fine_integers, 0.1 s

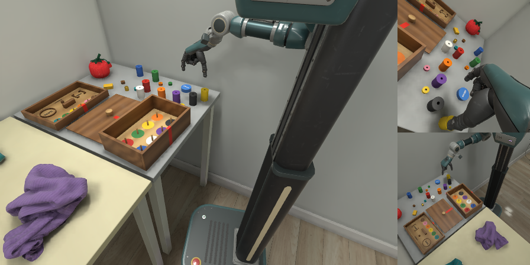R 244 -382 155, 1 -1 -100, 95 -31 1, 60, tips 15 -5 124, 16 97 125, 6 44 75, -10 40 66, -21 39 60. Base. Camera 86 416 550, 12 -73 -67, -98 -18 3
24381,-38243,15489,25348,18368,42,6021,1530,-463,12443,1557,9732,12518,590,4383,7461,-994,4010,6640,-2107,3911,6004,0,0,0

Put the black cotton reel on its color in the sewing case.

24417,-37450,11065,24852,19194,-60,4507,1530,737,12443,1557,8532,12518,591,4382,7451,-997,4038,6634,-2143,3925,6025,-6,12,-4
